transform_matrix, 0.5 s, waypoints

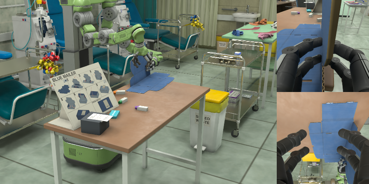R 612 -306 205, 0 34 -94, -100 1 0, 56, tips 19 -36 146, 18 36 146, -18 35 147, -18 -36 146. L 462 66 78, 0 -99 -16, -100 0 -1, 0, tips 19 6 146, 18 -6 145, -18 -7 145, -18 6 145. Base. Camera 1569 -2399 794, -41 86 -32, 90 43 0
right matrix: -0.005 -1.000 0.001 0.612 -0.940 0.005 0.340 -0.306 -0.340 0.001 -0.940 0.205; gripper: 0.056; thumb: 0.019 -0.036 0.146; index: 0.018 0.036 0.146; middle: -0.018 0.035 0.147; ring: -0.018 -0.036 0.146
left matrix: -0.007 -1.000 -0.004 0.462 -0.157 0.005 -0.988 0.066 0.988 -0.006 -0.157 0.078; gripper: 0.000; thumb: 0.019 0.006 0.146; index: 0.018 -0.006 0.145; middle: -0.018 -0.007 0.145; ring: -0.018 0.006 0.145
base: 0.000 0.000 0.000

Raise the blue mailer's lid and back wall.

right matrix: -0.006 -1.000 0.002 0.612 -0.941 0.006 0.339 -0.306 -0.339 0.001 -0.941 0.205; middle: -0.018 0.036 0.147
left matrix: -0.692 -0.715 0.101 0.409 -0.149 0.005 -0.989 0.067 0.706 -0.700 -0.110 0.054; thumb: 0.018 -0.019 0.130; index: 0.018 0.027 0.122; middle: -0.018 0.029 0.120; ring: -0.018 -0.028 0.121
